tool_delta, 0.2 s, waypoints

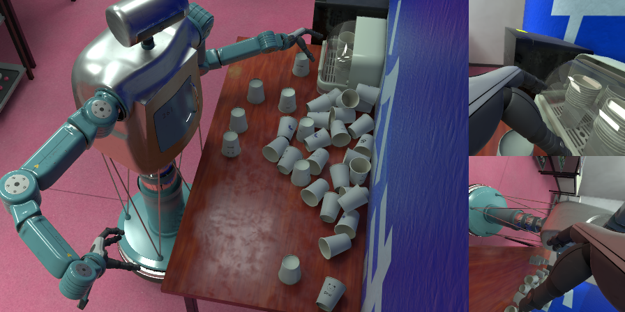R -322 1341 751, 68 64 36, -51 7 86, 96, tips 15 -11 123, 21 105 124, 4 106 125. L 279 1492 1725, 82 55 -16, -26 11 -96, 96, tips 9 16 121, 22 -105 125, 2 -109 125. Base. Camera 1614, -2 78 62, 100 3 0

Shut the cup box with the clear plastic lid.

R500500500t500499500i500500500m500500500 L508499463500500500500t505497502i500499500m502503500 B500500500
